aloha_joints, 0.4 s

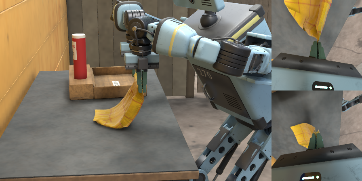R joints 146 13 -94 92 -67 90 9, 470 -3 150, 0 0 -100, -94 35 0, 3. L joints 135 36 -83 90 100 -104 -55, 545 197 151, 0 0 -100, -93 36 0, 3. Torso joints 331. Base. Camera 1214 1506 572, -42 -86 -28, -90 45 -1
[2.351, 0.634, -1.446, 1.579, 1.751, -1.823, -0.956, 0.03, 2.549, 0.229, -1.647, 1.608, -1.164, 1.578, 0.152, 0.02, 0.331, 0.000, 0.000, 0.000]

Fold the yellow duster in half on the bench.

[2.540, 0.430, -1.577, 1.176, 1.856, -1.862, -1.146, 0.05, 2.629, 0.193, -1.621, 1.315, -1.110, 1.735, -0.064, 0.00, 0.331, 0.000, 0.000, 0.000]
